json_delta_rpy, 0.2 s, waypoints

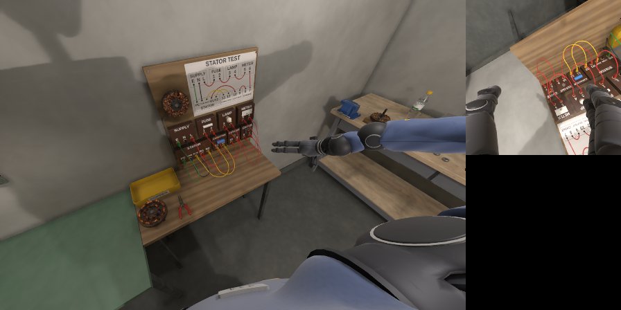R 606 -511 340, 70 12 -70, 21 91 36, 152, tips 0 -92 176, 15 91 178, -15 91 178. Base. Head -20 45. Camera 129 -38 931, 66 -23 -71, -34 -94 -1

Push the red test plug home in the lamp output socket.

{"arm": {"position": {"x": -14.7, "y": -2.3, "z": 5.6}, "rotation": {"roll": 0.0, "pitch": 0.0, "yaw": 0.1}, "thumb": {"thumb_x": 0.0, "thumb_y": 0.4, "thumb_z": 0.0}, "index": {"index_x": 0.0, "index_y": -0.3, "index_z": -0.2}, "middle": {"middle_x": 0.0, "middle_y": -0.2, "middle_z": 0.1}}}
